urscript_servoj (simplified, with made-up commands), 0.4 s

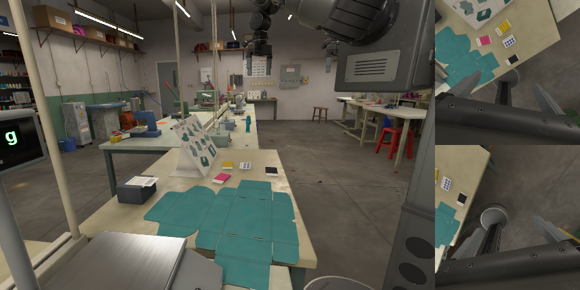R joints -31 135 46 128 -69 32 163, 411 -339 501, -1 0 -100, 0 -100 0, 110. L joints 119 10 -102 90 -84 29 168, 532 89 495, -1 0 -100, 0 -100 0, 110. Torso joints 916. Base. Camera -198 831 454, 79 -54 -28, -57 -82 -3
right: servoj([-0.5456, 2.3519, 0.8072, 2.2287, -1.2047, 0.5539, 2.8424])
right: rq_move(0)
left: servoj([2.0829, 0.1820, -1.7825, 1.5690, -1.4618, 0.5043, 2.9314])
left: rq_move(0)
set_torso([0.916])
set_base([0.000, 0.000, 0.0000])

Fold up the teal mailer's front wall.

right: servoj([-0.5570, 2.3645, 0.8086, 2.2143, -1.2004, 0.5538, 2.8406])
left: servoj([2.0790, 0.1828, -1.7914, 1.5528, -1.4599, 0.5048, 2.9132])
set_base([-0.001, 0.000, 0.0592])
